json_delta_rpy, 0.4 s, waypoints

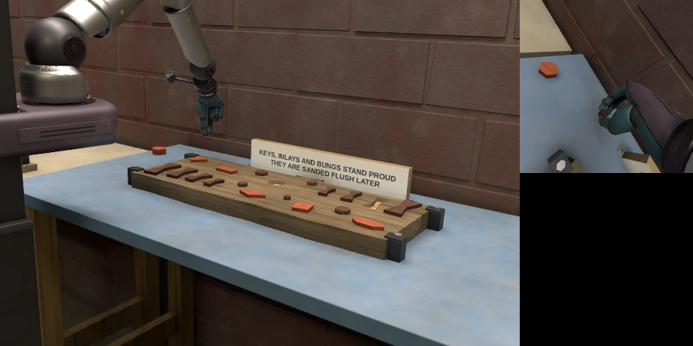R 648 271 102, 0 0 -100, 77 64 0, 8, tips 15 36 124, 24 59 126, 6 58 125, -10 41 57, -22 41 52. Base. Camera -428 -1088 444, 67 69 -27, 72 -69 3

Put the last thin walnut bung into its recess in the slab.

{"arm": {"position": {"x": -49.2, "y": -101.5, "z": 0.4}, "rotation": {"roll": -0.1, "pitch": 0.3, "yaw": 0.1}, "grip": 0.00, "thumb": {"thumb_x": 2.8, "thumb_y": 20.5, "thumb_z": -7.9}, "index": {"index_x": -2.4, "index_y": -10.8, "index_z": -4.0}, "middle": {"middle_x": -0.2, "middle_y": -8.8, "middle_z": -4.0}, "ring": {"ring_x": -1.0, "ring_y": 1.4, "ring_z": -1.4}, "little": {"little_x": 0.4, "little_y": -0.2, "little_z": 0.1}}, "base": {"forward": -0.1, "left": -0.1, "turn_left": 0.0}}
